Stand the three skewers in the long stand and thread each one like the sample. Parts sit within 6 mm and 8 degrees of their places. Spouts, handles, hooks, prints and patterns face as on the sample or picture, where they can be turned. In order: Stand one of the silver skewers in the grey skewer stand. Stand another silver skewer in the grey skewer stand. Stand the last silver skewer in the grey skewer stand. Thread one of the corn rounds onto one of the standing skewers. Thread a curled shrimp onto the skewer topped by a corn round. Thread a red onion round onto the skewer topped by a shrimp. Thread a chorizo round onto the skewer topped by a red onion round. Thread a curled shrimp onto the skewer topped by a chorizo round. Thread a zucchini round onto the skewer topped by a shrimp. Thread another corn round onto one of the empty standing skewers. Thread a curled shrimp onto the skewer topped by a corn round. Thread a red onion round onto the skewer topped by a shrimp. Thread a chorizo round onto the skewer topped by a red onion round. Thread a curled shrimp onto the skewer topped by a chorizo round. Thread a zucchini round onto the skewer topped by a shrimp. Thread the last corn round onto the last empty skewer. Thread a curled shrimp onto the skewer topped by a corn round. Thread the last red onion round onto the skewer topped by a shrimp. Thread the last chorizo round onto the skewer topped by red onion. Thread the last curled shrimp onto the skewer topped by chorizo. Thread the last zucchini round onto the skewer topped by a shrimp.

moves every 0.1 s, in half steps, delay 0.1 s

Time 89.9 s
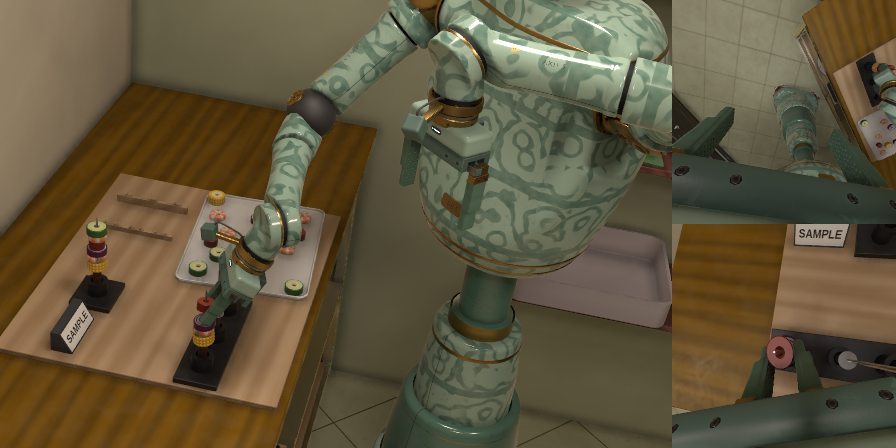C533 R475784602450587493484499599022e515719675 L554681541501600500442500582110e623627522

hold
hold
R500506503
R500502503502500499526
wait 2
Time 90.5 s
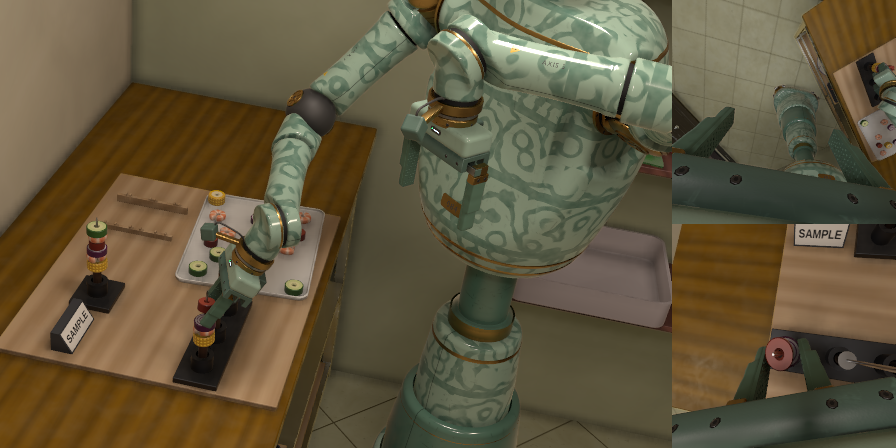C533 R475785602451587493484499599047e515719675 L554681541501600500442500582110e623627522

hold
R503496500
R510482502
R521466506
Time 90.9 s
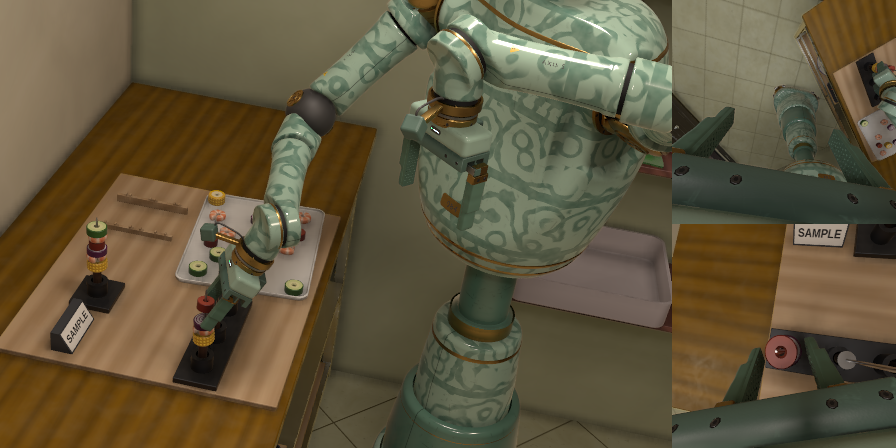C533 R476784602451587493484499599048e515719674 L554681541501600500442500582110e623627522

R534452516
R548448530
R553470557500498500500
R549502584
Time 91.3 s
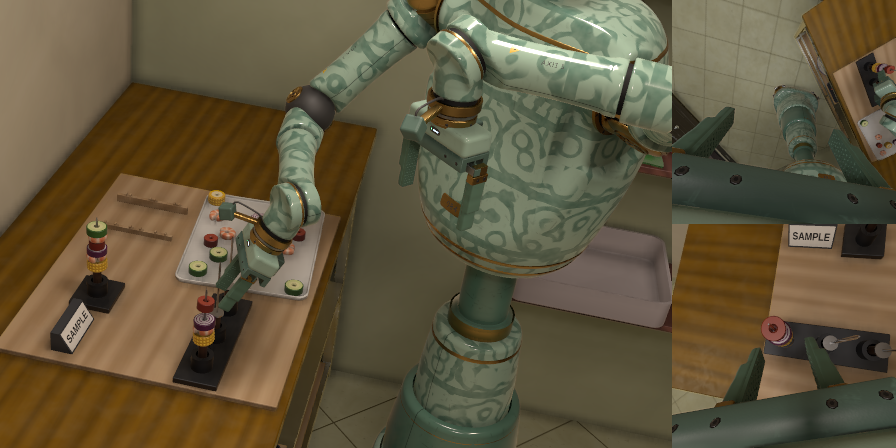C533 R484775607451587492484499599048e515720680 L554681541501600500442500582110e623627522

R539524600500498500500
R527534605500496500500
R523538606
R522538604502498499500
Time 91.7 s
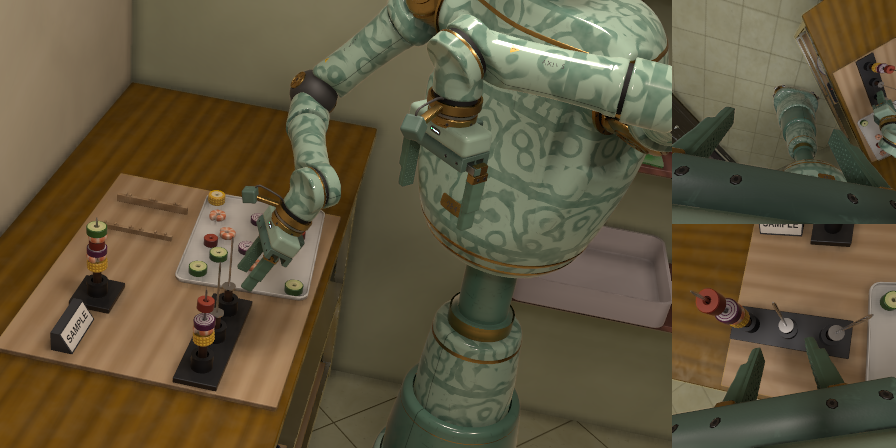C533 R491779628451587491481499598048e516721700 L554681541501600500442500582110e623627522

R520538603502498499500
R519538604500498500500
R516536604500496500500
R509536604
